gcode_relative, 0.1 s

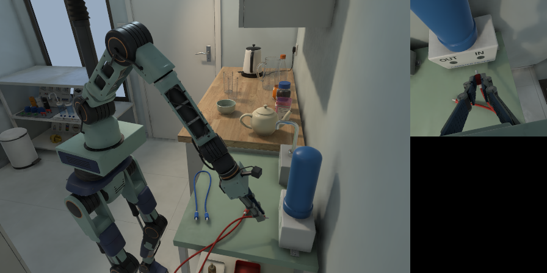R 647 -15 77, 49 13 -86, 26 -97 0, 14. Camera 752 -616 716, -37 78 -50, 91 41 -4

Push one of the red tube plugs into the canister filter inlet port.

G91 G1 X2.5 Y-0.1 Z-2.0 A-0.1 B0.2 C-1.9 S0.3
